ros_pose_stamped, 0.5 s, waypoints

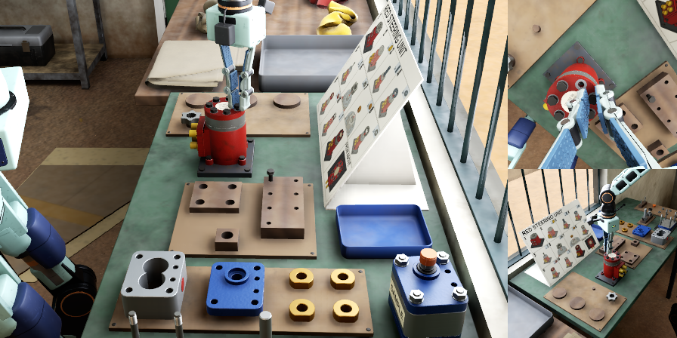R 512 35 968, 0 0 -100, 75 -66 0, 12. Base. Camera 314 -1095 1527, 16 83 -53, 98 -21 -2
pose: {position: {x: 0.5118, y: 0.0355, z: 0.9683}, orientation: {x: 0.911, y: 0.413, z: -0.001, w: 0.002}}
gripper: {position: 0.0119}
base: {forward: 0.0000, left: 0.0000, turn_left: 0.000}

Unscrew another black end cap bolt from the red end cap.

pose: {position: {x: 0.5091, y: 0.0375, z: 0.9695}, orientation: {x: 0.778, y: 0.628, z: -0.002, w: 0.001}}
gripper: {position: 0.0221}
base: {forward: -0.0001, left: 0.0001, turn_left: 0.000}
